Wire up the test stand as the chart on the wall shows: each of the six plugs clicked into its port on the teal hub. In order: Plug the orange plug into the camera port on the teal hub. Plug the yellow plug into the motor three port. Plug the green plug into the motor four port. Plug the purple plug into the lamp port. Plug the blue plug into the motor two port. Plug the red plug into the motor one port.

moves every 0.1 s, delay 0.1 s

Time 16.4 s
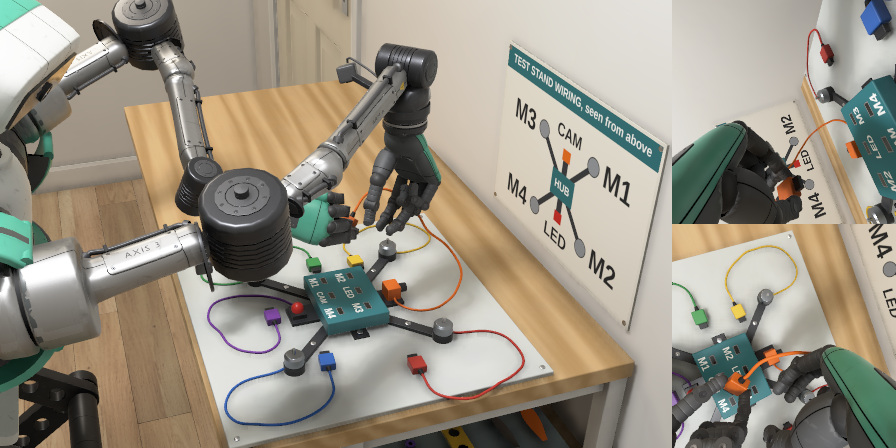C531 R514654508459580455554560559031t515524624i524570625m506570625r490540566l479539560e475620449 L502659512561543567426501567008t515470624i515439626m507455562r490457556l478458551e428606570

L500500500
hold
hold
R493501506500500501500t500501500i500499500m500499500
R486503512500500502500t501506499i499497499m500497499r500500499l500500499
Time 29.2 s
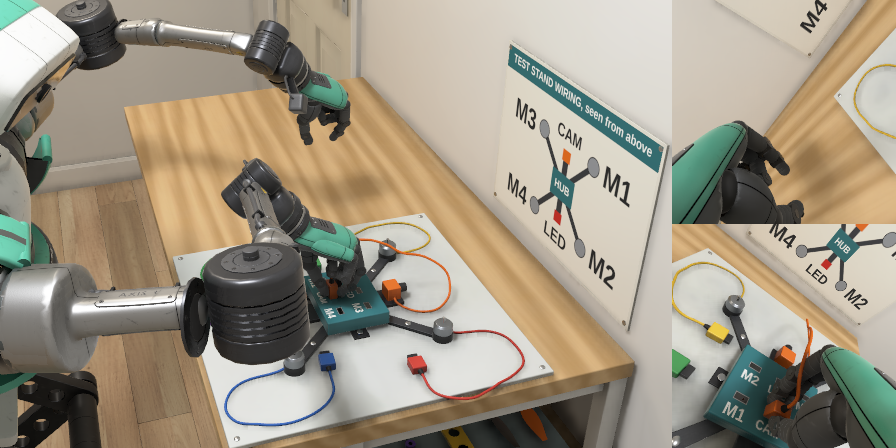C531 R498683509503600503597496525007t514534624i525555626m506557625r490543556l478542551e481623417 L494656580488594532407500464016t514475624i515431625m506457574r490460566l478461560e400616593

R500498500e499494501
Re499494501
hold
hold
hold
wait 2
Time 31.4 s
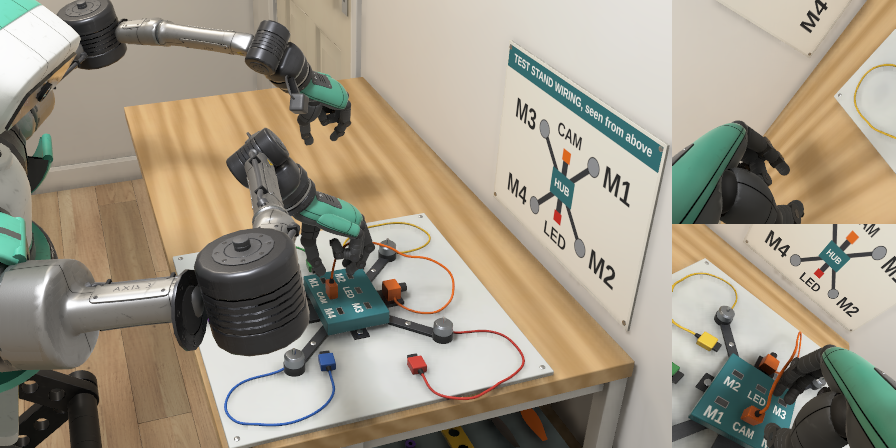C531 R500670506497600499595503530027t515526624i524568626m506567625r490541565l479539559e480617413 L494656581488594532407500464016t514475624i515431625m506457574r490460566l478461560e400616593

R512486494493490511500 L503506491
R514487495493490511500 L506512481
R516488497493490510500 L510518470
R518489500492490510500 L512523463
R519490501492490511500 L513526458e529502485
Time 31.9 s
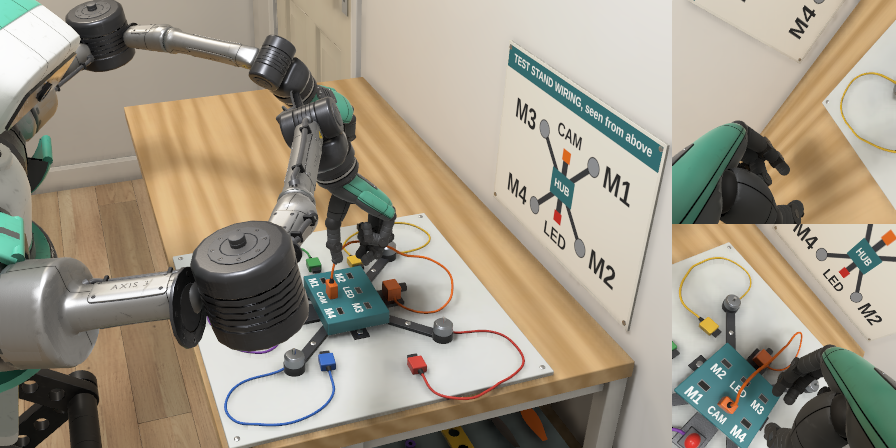C531 R507663503479596484585526546027t515526624i524568625m506567625r490541566l479539559e480616417 L497662571487594532407500464016t514475624i515431625m506457574r490460566l478461560e408617590

R518490502493489511500 L514526456e532501481
R514487501493489510500 L515525455
R510485498492490510500 L514525455
R508484498493491510500 L512526460
R507486499494491509500 L510525468
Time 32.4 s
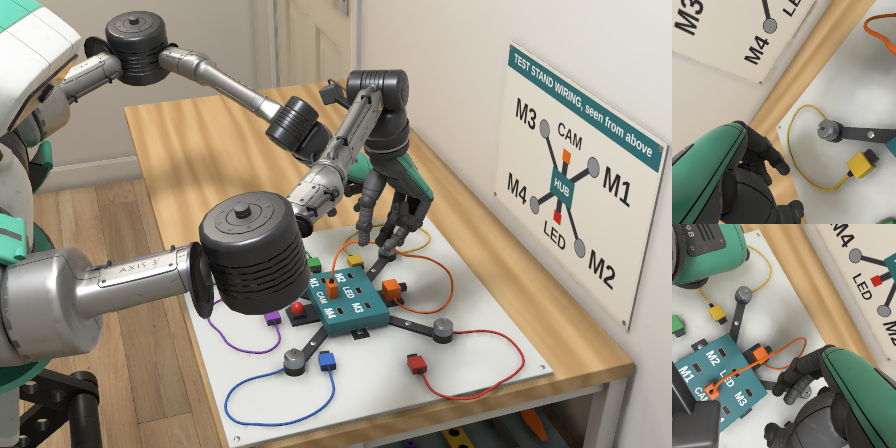C531 R514656502464587465566550556027t515526624i524568626m506567625r490541566l479539559e479615431 L505676547487594532407500464016t514475624i515431625m506457574r490460566l478461560e426620577

R506490500495492507500 L507521478
R505494500495494506500 L504515486
L501508493
hold
hold
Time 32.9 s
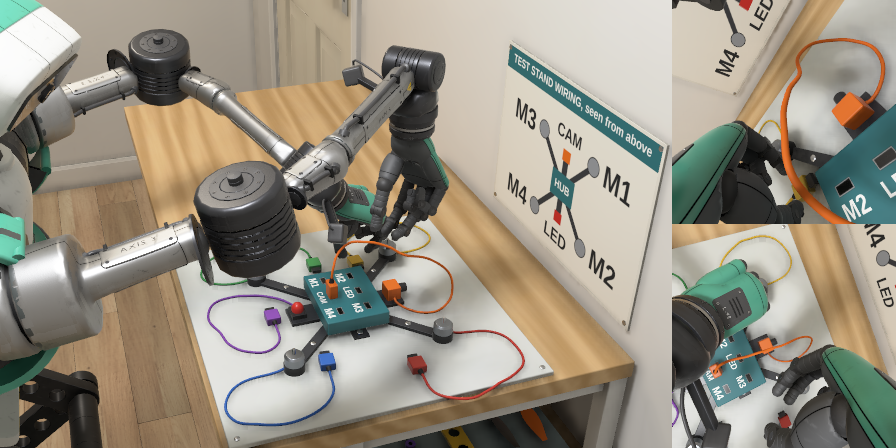C531 R516652502459580455554560559027t515526624i524568626m506567625r490541566l479539559e477614441 L508685538487594532407500464016t514475624i515431625m506457574r490460566l478461560e431623573

L500499500
R500499500500499500500
hold
R500500500500500500500 L500501500500501499500
L501504500
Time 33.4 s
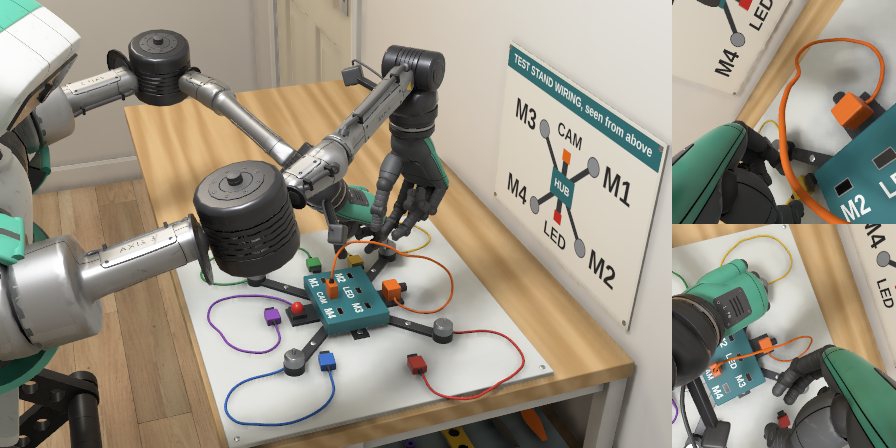C531 R516652501460580455554560559027t515526624i524568626m506567625r490541566l479539559e477614441 L508685538488594532407500464016t514475624i515431625m506457574r490460566l478461560e431623573

L501507501500501500500
L500510500
L500510500
L500508500
L499505500
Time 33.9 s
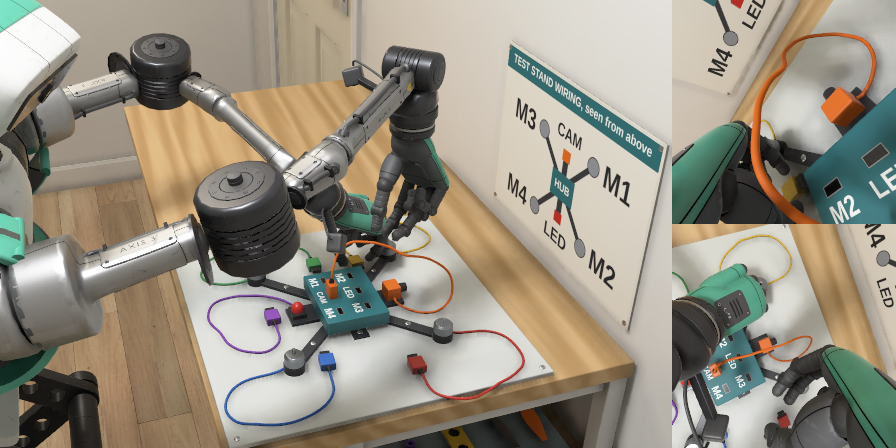C531 R516653501460580455554560559027t515526624i524568626m506567625r490541566l479539559e477614441 L508690538488594532406500465016t514475624i515431625m506457574r490460566l478461560e431625573

hold
L499503500t501500500
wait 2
Rt500498500i500502500m500503500 Lt501495500i500504500
L499502500
Li500505500
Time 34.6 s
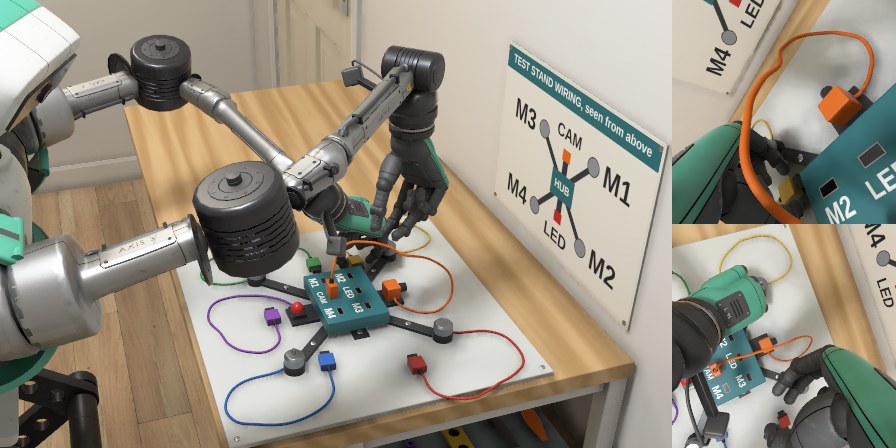C531 R516652501460580455554560559030t515525624i524569626m506569625r490541566l479539559e477614441 L508690538489594532406501465013t514473624i515432626m506457574r490460566l478461560e431625573

Lt501495500i500506500
Li501506500
Lt501496500i501507500
Lt501495500i501508499
Lt501496499i501508498
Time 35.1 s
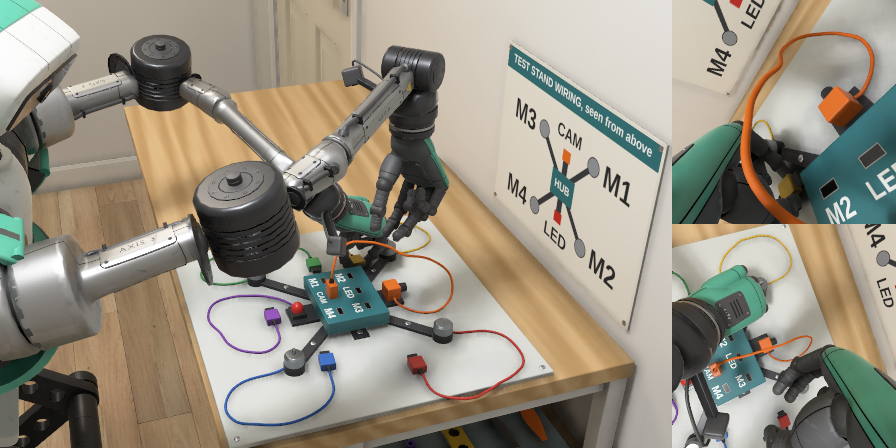C531 R516652501460580455554560559031t515524624i524569626m506570625r490541566l479539559e477614441 L508690538489594532406501465007t515469625i515435627m506457574r490460566l478461560e431625573

Lt501488496i502515495m500500497r500499498l501499498
Lt502480493i504522492r500500497
Lt503478492i504522492m500500497r500500497l501499497
L499502500t503478492i504522492m500500497r500500497
L499502500m500500497r500500497l501500498
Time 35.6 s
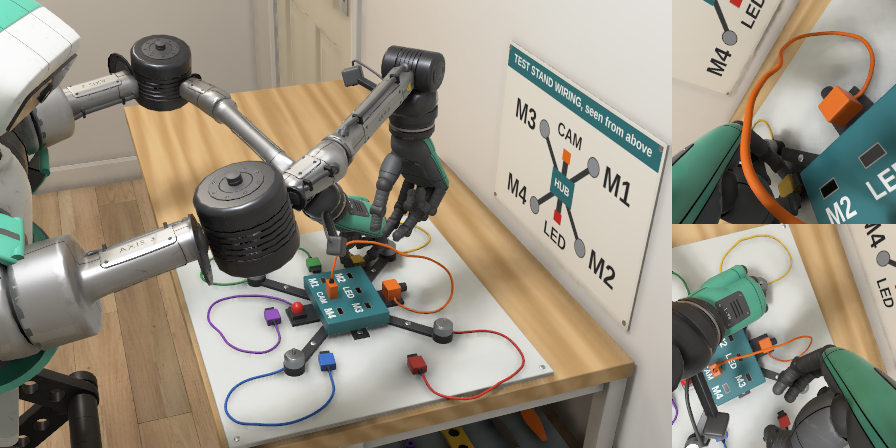C531 R516652501460580455554560559031t515524624i524569626m506570625r490541566l479539559e477614441 L508690538489594532406501465005t515467624i516437626m506456571r490460563l479460557e431625573

Lm500500497r500500497l500500498
L499501500
L499499500m500500497r500500497l500500498
L499494499501502500500
L499488499504505499500t502482494i502520493m500500497r500499497l500499498
L499483498508508498500t502488497i501513496m500500497l500499498
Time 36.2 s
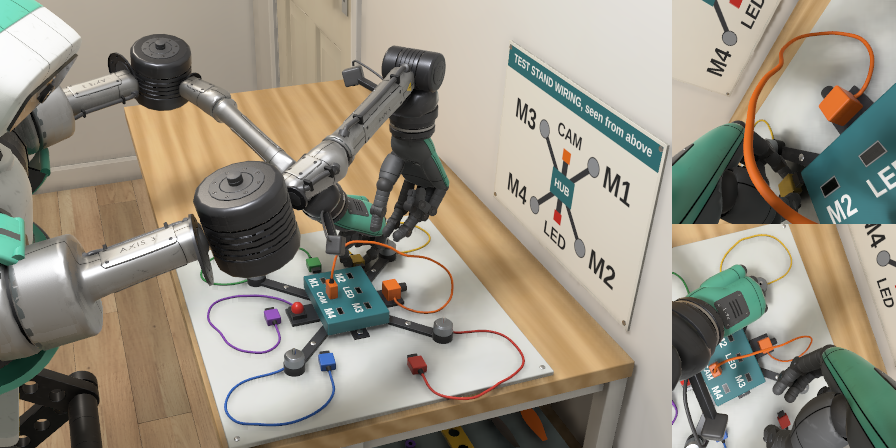C531 R516653501460580455554560559031t515524624i524569626m506570625r490541566l479539559e477614441 L508689538489594533406501466005t515467624i516437626m506456566r490460559l479460554e431625573

L498481496510511498500t502490498i501511497l500499498
L498481494512513498500t502490497m500499498r499499499
L497482492513513498500l500499499
L496483490512513498500r499498499
L496484488512513498500
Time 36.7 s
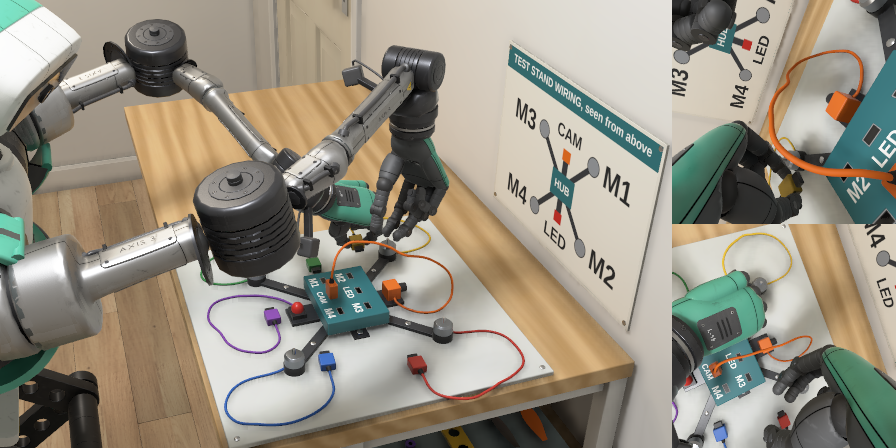C531 R516652501460580455554560559031t515524624i524569626m506570625r490541566l479539559e477614441 L507678536503584554401510490007t515468624i515437626m506455563r490458556l478459551e430617572

L496486487513513498500
L495488485513513498500
L494488484512513498500
L494490484512514498500
L495490483512514497500
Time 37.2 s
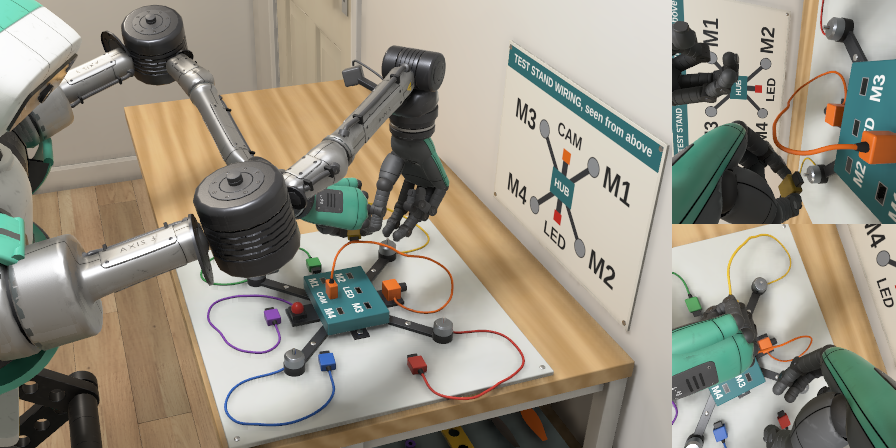C531 R516652501460580455554560559031t515524624i524569626m506570625r490541566l479539559e477614441 L506670529522569569402514518007t515468624i515437626m506455563r490457556l478458551e431611570

L494490483512513497500
L494490484513513498500
L494490484513513498500
L494490484512513498500
L494490485512513498500
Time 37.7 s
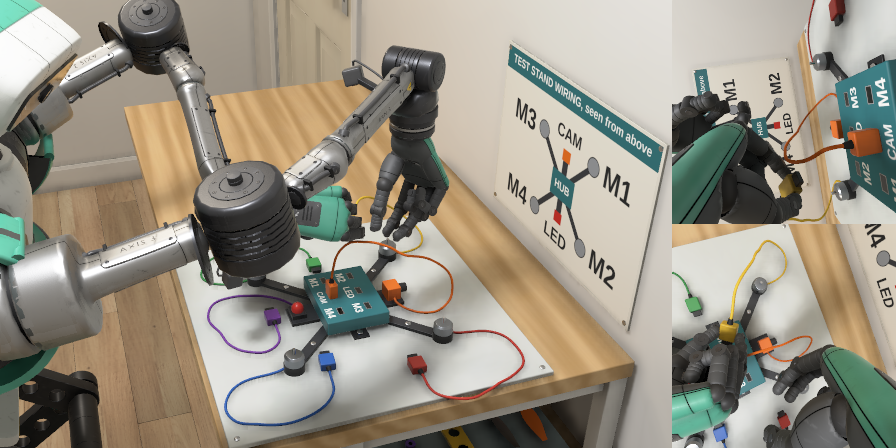C531 R516652501460580455554560559031t515524624i524569626m506570625r490541566l479539559e477614441 L504665521541552575410511542007t515468624i515437626m506455563r490457556l478458551e431607566

L495491485512513498500
L495492486511512498500
R497501507 L496494490510511498500
R493504521 L497495493508509498500
R492504523 L498497496505506499500
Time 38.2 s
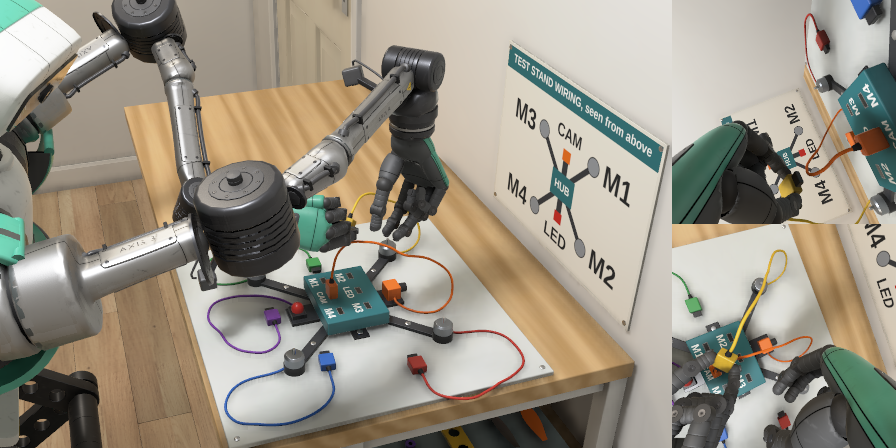C531 R516653504460580455554560559031t515524624i524569626m506570625r490541566l479539559e475615445 L502660512562532572424502565007t515468624i515437626m506455563r490457556l478458551e430601564

R495502513 Lt500489497
hold
hold
hold
hold
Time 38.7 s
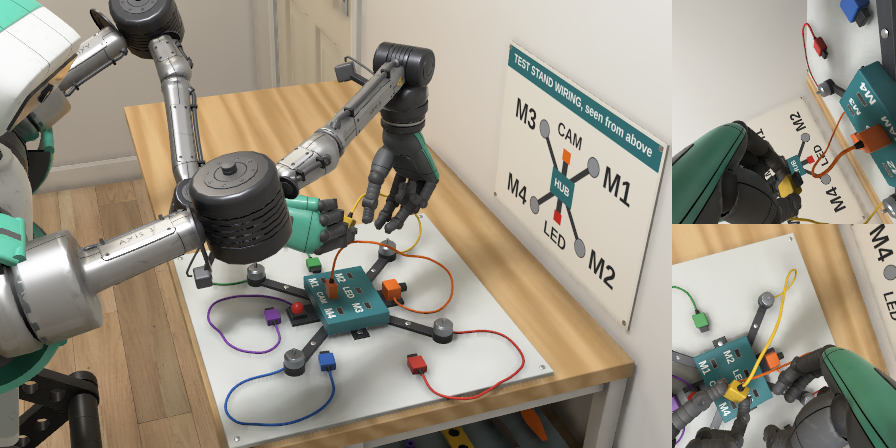C531 R514654508460580455554560559031t515524624i524569626m506570625r490541566l479539559e474615448 L501659512565529570426500567007t515468624i515437626m506455563r490457556l478458551e430600564

hold
R500501500
hold
L499499500501500500500
hold
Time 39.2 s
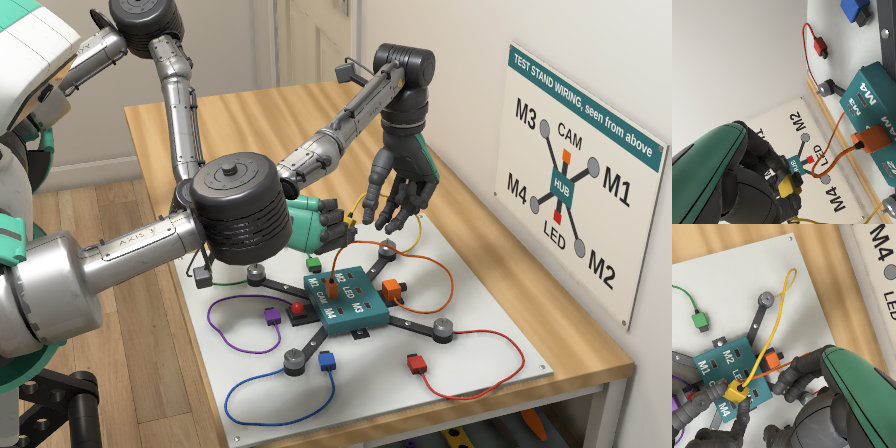C531 R514654509460580455554560559031t515524624i524569626m506570625r490541566l479539559e474615448 L501659512564530570426500567007t515468624i515437626m506455563r490457556l478458551e430600564

R499499500
Rt500501500i500498500m500499500
R496500503t500502500e499496501
R491501507499499501500t501508499i499496499m500496499r500500499l500500499
R486502511t500503500i500498500m500497500r499500500l500500501
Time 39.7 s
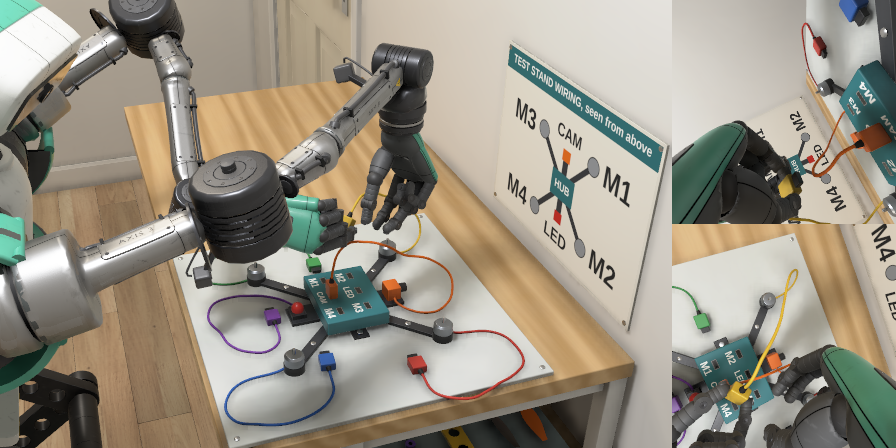C531 R512654510459579454553561559027t515527624i524567625m506569625r490541566l479539559e474614449 L501659512564529571426500567007t515468624i515437626m506455563r490457556l478458551e430600564

R484503513499499502500t500506499i499496499m500497499l500500499 L500500500
R485504511499498502500t499498500i500501500m500500501r500500501l500500501
R486506508499498502500i500501500
R489506504499499502500t500497501
R493505500499499501500m500499500
